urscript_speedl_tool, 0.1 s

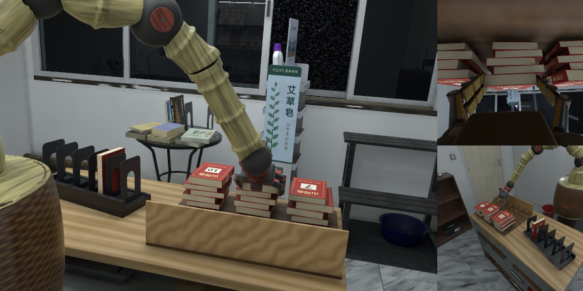R 156 466 1195, 17 57 80, -98 0 21, 113. Base. Camera 588, 1 27 96, 100 -5 0

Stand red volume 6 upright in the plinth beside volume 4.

speedl(in_tool([0.003, 0.005, 0.001, 0.00, 0.00, 0.00]), a=5)
rq_move(114)
set_base([0.000, 0.000, 0.00])
